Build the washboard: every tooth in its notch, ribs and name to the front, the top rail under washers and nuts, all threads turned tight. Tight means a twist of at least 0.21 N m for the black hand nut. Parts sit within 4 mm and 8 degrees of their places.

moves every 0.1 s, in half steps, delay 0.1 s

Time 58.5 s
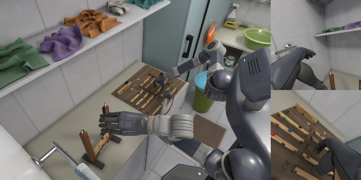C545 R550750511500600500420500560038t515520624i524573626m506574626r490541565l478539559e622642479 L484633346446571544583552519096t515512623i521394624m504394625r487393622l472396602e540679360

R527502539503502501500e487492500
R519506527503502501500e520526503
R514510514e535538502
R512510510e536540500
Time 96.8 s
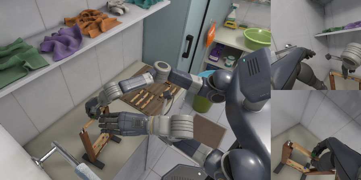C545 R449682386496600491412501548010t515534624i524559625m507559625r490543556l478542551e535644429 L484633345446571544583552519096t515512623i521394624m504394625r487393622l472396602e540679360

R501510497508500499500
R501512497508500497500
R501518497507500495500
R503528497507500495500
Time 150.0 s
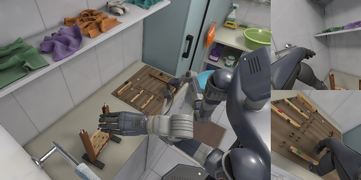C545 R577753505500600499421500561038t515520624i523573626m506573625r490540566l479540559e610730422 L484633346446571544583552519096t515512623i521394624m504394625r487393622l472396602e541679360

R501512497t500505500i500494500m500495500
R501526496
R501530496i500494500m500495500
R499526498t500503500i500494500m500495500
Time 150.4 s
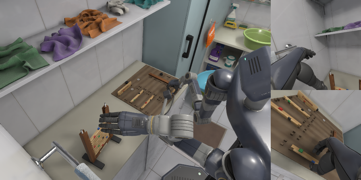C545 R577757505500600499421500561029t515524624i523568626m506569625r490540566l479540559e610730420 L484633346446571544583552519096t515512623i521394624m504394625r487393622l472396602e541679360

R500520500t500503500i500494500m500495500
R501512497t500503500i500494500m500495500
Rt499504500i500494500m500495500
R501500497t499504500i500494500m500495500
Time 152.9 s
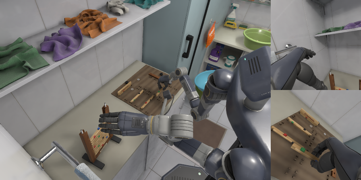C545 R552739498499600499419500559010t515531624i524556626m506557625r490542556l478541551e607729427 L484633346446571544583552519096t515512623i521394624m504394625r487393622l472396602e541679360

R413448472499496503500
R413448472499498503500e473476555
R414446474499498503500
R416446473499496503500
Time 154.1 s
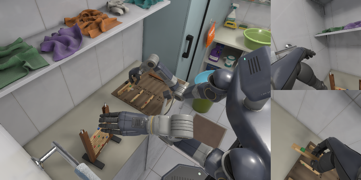C545 R498703474497600495415500553010t515531624i524556626m506557625r489542556l478541551e577708454 L484633346446571544583552519096t515512623i521394624m504394625r487393622l472396602e541679360

R449436431499496503500e442450504
R456436427498496501500
R460436425498496501500
R463438422
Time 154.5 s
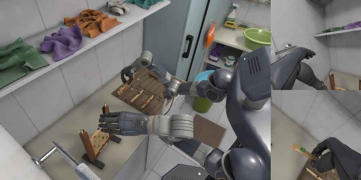C545 R487689459497600494414500551010t515531624i524556626m506557625r489542556l478541551e564698455 L484633346446571544583552519096t515512623i521394624m504394625r487393622l472396602e541679360

R465438421499498503500
R466438419499496503500
R466440419
R463448416498498501500
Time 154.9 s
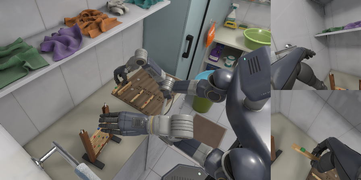C545 R478676442496600493413500549010t515531624i524556626m506557625r489542556l478541551e551687450 L484633346446571544583552519096t515512623i521394624m504394625r487393622l472396602e541679360

R459458411498498501500
R457470407e457454452
R455480406
R453488406
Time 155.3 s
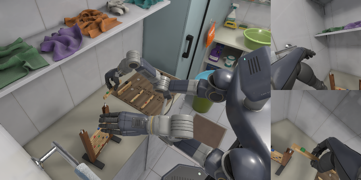C545 R469668422496600492412500548010t515531624i524556626m506557625r489542556l478541551e541676440 L484633346446571544583552519096t515512623i521394624m504394625r487393622l472396602e541679360

R453494406
R453498406
R451498407
R454502410
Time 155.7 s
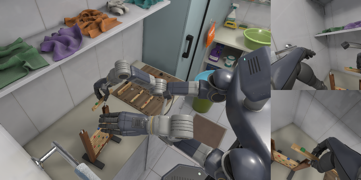C545 R458667402496600492412500548010t515531624i524556626m506557625r489542556l478541551e534669426 L484633345446571544583552519096t515512623i521394624m504394625r487393622l472396602e541679360

R460508419
R472518442
R486526467
R495522487
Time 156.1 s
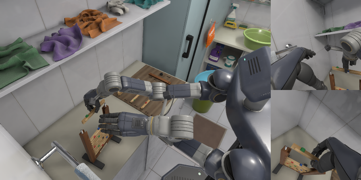C545 R450669387496600493412500548010t515531624i524556626m506557625r489542556l478541551e531663412 L484633345446571544583552519096t515512623i521394624m504394625r487393622l472396602e541679360

hold
R503498501
hold
R502500499
R501512502498500501500
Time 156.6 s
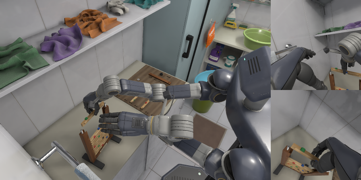C545 R449672386496600492412500548010t515531624i524556626m506557625r489542556l478541551e531664411 L484633345446571544583552519096t515512623i521394624m504394625r487393622l472396602e541679360

R501526502498502501500
R501530502498502501500e503518509
R503526501e503516509
R503522501e504516505
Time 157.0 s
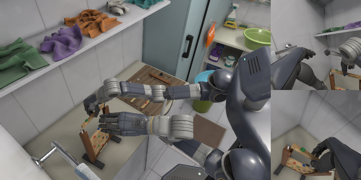C545 R448677386495599491413500549010t515531624i524556626m506557625r489542556l478541551e531668412 L484633345446571544583552519096t515512623i521394624m504394625r487393622l472396602e541679360

R504516499e503512501
R504510501e501506504
R505508502
hold
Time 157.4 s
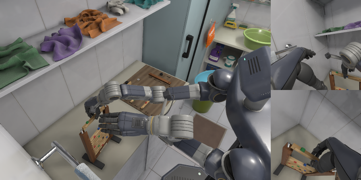C545 R448681386495599491413500549010t515531624i524556626m506557625r489542556l478541551e532670413 L484633345446571544583552519096t515512623i521394624m504394625r487393622l472396602e541679360

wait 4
R503498501
hold
hold
R504498501
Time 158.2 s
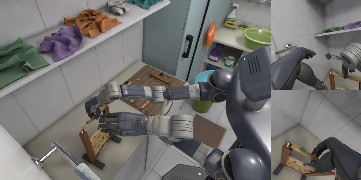C545 R449682387495599491413500549010t515531624i524556626m506557625r489542556l478541551e532671414 L484633345446571544583552519096t515512623i521394624m504394625r487393622l472396602e541679360

hold
hold
R502502499502500499500
R502506499506500498500
R502508499508500497500
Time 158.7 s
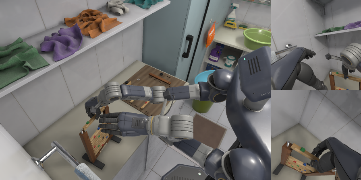C545 R449682387495600491413500549010t515531624i524556626m506557625r489542556l478541551e532671414 L484633345446571544583552519096t515512623i521394624m504394625r487393622l472396602e541679360

R503512497507500495500
R503520497507500495500
R502528499508500497500
R502550499
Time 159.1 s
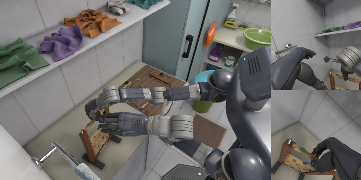C545 R449686386499600498413500549010t515531624i524556626m506557625r489542556l478541551e532671412 L484633345446571544583552519096t515512623i521394624m504394625r487393622l472396602e541679360

R503570501
R503580501
R503578501
R503560501
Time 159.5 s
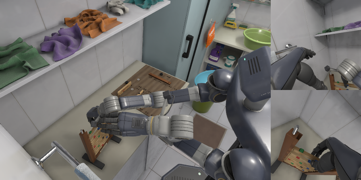C545 R448701386499600499413500549010t515531624i524556626m506557625r489542556l478541551e534679412 L484633345446571544583552519096t515512623i521394624m504394625r487393622l472396602e541679360

R504538501
R504516501
Rt501512496i499494498m500496498r500501500
hold
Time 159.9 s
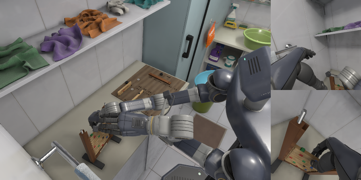C545 R449709386499600499413500549010t515531624i524556626m506557625r489542556l478541551e536684413 L484633345446571544583552519096t515512623i521394624m504394625r487393622l472396602e541679360

hold
R502498499t500506499i499497499m500498499
Rt500500501i499500500m500499500r500499500
R502496499t500498500i500501500m500501500
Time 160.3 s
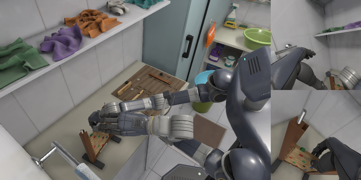C545 R449709386499600499413500549011t515531624i524556626m506557625r490543556l478541551e536684413 L484633345446571544583552519096t515512623i521394624m504394625r487393622l472396602e541679360

R502492499t500498500i500503500m500503500
R504472499t500497500i500504500m500504500
R508454497t500493500i500511500m500510500r500499502l500499501
R524458491t500490500i500515500m500514500r500497503l501497503
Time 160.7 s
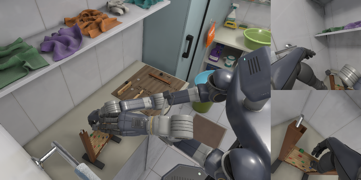C545 R449704386499600499413500549017t515528625i523560626m506561625r490542556l478541551e536683413 L484633345446571544583552519096t515512623i521394624m504394625r487393622l472396602e541679360

R544474482t500494500m500511500r500499506l501498505e502504510
R568488477
R584498480i500501500r500500503
R581514507499502498500r500500502l500500502
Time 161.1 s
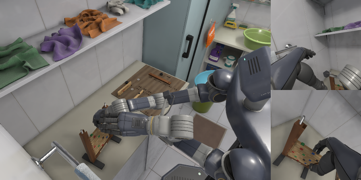C545 R460700382498600499413499549038t515520625i524574626m506573625r490540562l479539556e536684415 L484633345446571544583552519096t515512623i521394624m504394625r487393622l472396602e541679360

R569526538r500500502
R559536568501502497500r500500502l500500502
R552544585501504497500r500500502l501500502
R550546590r500500502e560554559
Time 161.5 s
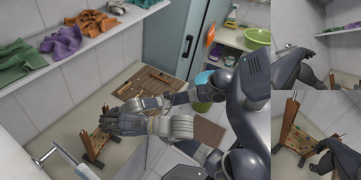C545 R473705390499600499413500550038t515520625i524573626m506573625r490540564l478539557e544696423 L484633345446571544583552519096t515512623i521394624m504394625r487393622l472396602e541679360

R550544590500504500500e565550555
R547542589500504500500l500500501e568546547
R544542590
R538542593501504497500
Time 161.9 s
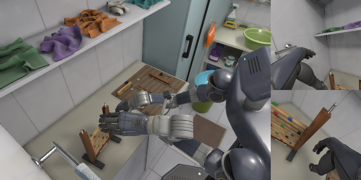C545 R484716413499600499415500553038t515520625i524573626m506573625r490540566l479539559e559708435 L484633346446571544583552519096t515512623i521394624m504394625r487393622l472396602e541679360

R533540596
R529540598502504499500
R528538599
R525538597500504500500e556518514
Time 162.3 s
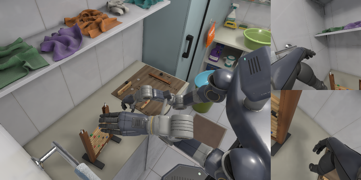C545 R491725434500600499416500555038t515520625i524573626m506573625r490540566l479539560e574717440 L484633346446571544583552519096t515512623i521394624m504394625r487393622l472396602e541679360

R523538598500504500500e550514514
R524538600502504499500e545512507
R526538599502504499500e539510503
R525538597501504502500e534506505
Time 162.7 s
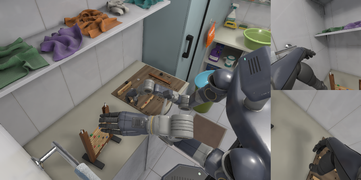C545 R496734457500600499418501557038t515520625i524573626m506573625r490540566l479539560e586720442 L484633346446571544583552519096t515512623i521394624m504394625r487393622l472396602e541679360

R525538597501504502500
R526536599
R525536597502504499500
R524536595
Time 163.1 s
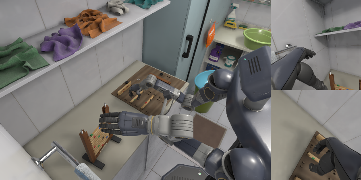C545 R502743479500600499419500559038t515520625i524573626m506573625r490540566l479539560e592721443 L484633346446571544583552519096t515512623i521394624m504394625r487393622l472396602e541679360

R523536592502504499500
R519536570
R513532542501502502500
R507518519e505498507
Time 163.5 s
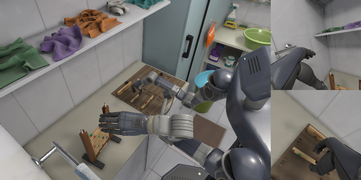C545 R506751496501600500421501561038t515521625i524573626m506573625r490540566l479539560e594719447 L484633346446571544583552519096t515512623i521394624m504394625r487393622l472396602e541679360

hold
hold
hold
hold
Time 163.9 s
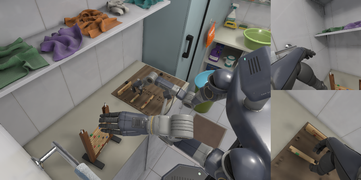C545 R506753499500600500421500561038t515521625i524573626m506573625r490540566l479539560e595719447 L484633346446571544583552519096t515512623i521394624m504394625r487393622l472396602e540679360

hold
R501498496
R499498496
hold
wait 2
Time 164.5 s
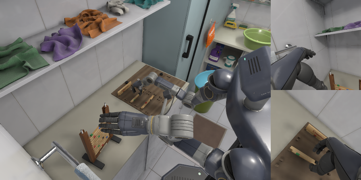C545 R506753498500600500421500561038t515521625i524573626m506573625r490540566l479539560e595719447 L484633346446571544583552519096t515512623i521394624m504394625r487393622l472396602e541679360

R501512497t500506500i500493500m500495500
R501526497
R501530496i500493500m500495500
R501526497t500505500i500493500m500495500
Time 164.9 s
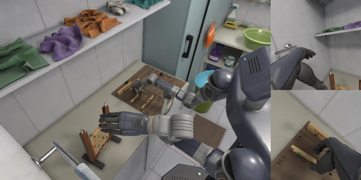C545 R506757498500600500421500561028t515525625i524567626m506569626r490540566l479539560e595720447 L484633346446571544583552519096t515512623i521394624m504394625r487393622l472396602e541679360

R501520497t500505500i500493500m500495500
R504514499t500505500i500493500m500494500
R504506499t500505500i500493499m500494500
Rt500505500i500493499m500494500
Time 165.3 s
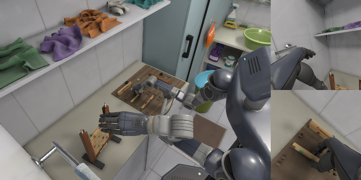C545 R506761498500600500421500561015t515531625i524559626m506563626r490540566l479539560e595721445 L484633346446571544583552519096t515512623i521394624m504394625r487393622l472396602e541679360

R501498497t500500499i500498500m500494500
Rt500500499i500498499m500494499
Rt500505499i499496499m500499499
Rt501510498i499494498m500498498r500500499l500501499
Rt501514497i498492498m500496498r500500497l501500497
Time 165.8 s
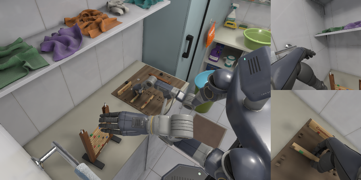C545 R506762498500600500421500561011t515531625i524557626m506558626r490540566l478539560e595721445 L484633346446571544583552519096t515512623i521394624m504394625r487393622l472396602e541679360

Rt501515496i498492497m500495497l501501497
Rt501513496i498491497r500500497
Rm499494497r500500497l501501498
Rl500500498
Rm499495498r500500497l500500498
R501496497
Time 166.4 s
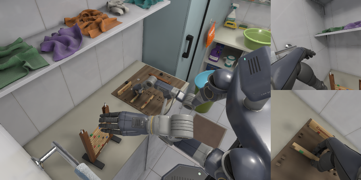C545 R506762498500600500421500561010t515533625i524557626m506558625r490540561l479540555e595721445 L484633346446571544583552519096t515512623i521394624m504394625r487393622l472396602e541679360

R501492497r500501497l500501498
R501474496
R498452490
R489430476500498500500r500501498l500501498
